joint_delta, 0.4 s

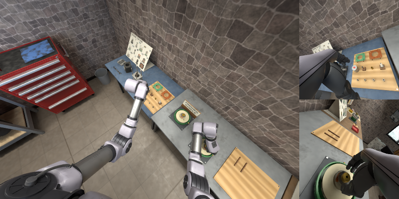R joints 18 -1 66 -30 -108 127, 426 -363 81, -1 -1 -100, -65 -76 1, 41, tips 15 19 124, 23 74 125, 5 75 125, -11 40 65, -27 38 59. L joints 25 -7 92 -7 -79 0, 605 223 243, 0 0 -100, -100 0 0, 96, tips 15 12 123, 26 -105 124, 5 -106 125, -16 -106 122, -40 -102 103. Torso joints 790. Base. Camera 221 23 897, 45 17 -88, 36 -93 0

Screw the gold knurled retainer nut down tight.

R411489700417531239499t500501500i500500500m500501500r500500501l500500500 B500500500
